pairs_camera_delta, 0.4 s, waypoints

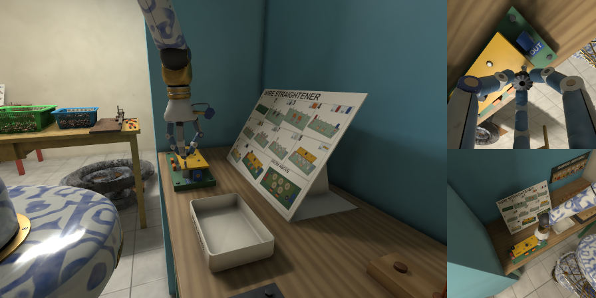R -111 6 607, 2 93 36, -84 21 -50, 23, tips 0 -19 146, 18 10 146, -17 10 147. Base. Camera 280, 1 -96 -29

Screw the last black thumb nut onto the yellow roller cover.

position x=+1 y=+11 z=+2 rotation rx=-0.7 ry=-0.4 rz=+1.3 grip=-15 thumb thumb_x=+0 thumb_y=+15 thumb_z=-7 index index_x=-19 index_y=-10 index_z=-10 middle middle_x=+19 middle_y=-12 middle_z=-11 | base forward=+0 left=+0 turn_left=+0.0
